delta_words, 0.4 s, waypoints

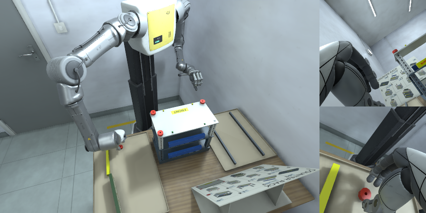R -252 829 522, -1 100 0, 3 0 100, 34, tips 14 26 134, 26 75 135, 7 76 135, -11 43 71. L 240 709 901, 17 42 -89, -8 91 41, 19, tips 12 -8 134, 22 -42 120, 5 -43 116, -11 -41 115. Base. Camera 871, -2 71 71, 100 2 0

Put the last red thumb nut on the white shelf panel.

R down 21 away 2 close 1t500500500i500500500m500500500r500500500 L right 0 tipaway 0t500500500i500500500m500500500r500500500 B500500500
